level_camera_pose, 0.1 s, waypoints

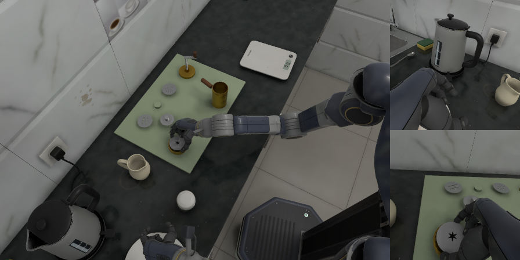R -93 937 475, -39 88 -25, -57 -2 82, 38, tips 15 10 124, 15 81 126, 6 44 70, -10 41 62, -22 40 56. L -129 830 149, -14 71 69, 98 0 21, 26, tips 15 -19 124, 15 -75 125, 6 -44 74, -10 -40 66, -22 -39 60. Base. Camera 1881, -3 87 49, 100 3 0
R477734369461588475443498582038t500500500i500500500m500500500r500500500l500500500 L468708287486571569598500521026t500500500i500500500m500500500r500500500l500500500 B500500500

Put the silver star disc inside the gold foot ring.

R477734369461589475443498582036t500501500i500499500m500500501 Ll501500500
